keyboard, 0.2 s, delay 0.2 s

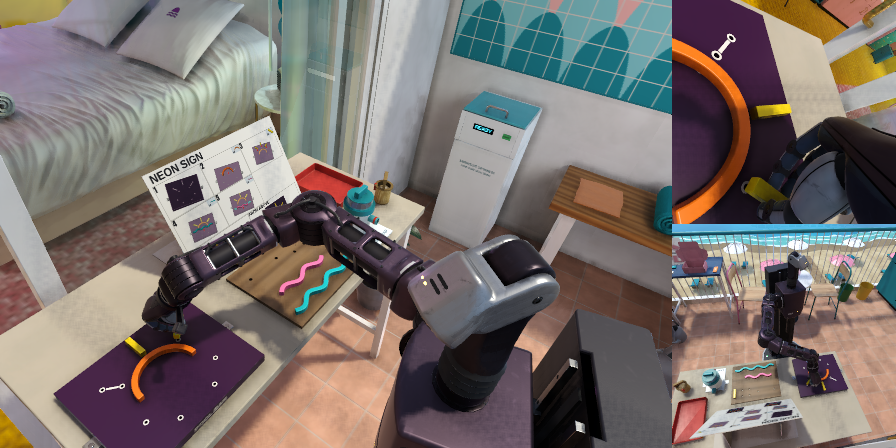R -285 765 551, 19 96 21, -98 18 6, 8, tips 12 17 105, 18 35 98, 3 39 100, -7 27 56, -16 28 53. Base. Camera 812, 5 64 77, 100 -8 0

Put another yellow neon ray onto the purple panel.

> f3 x8
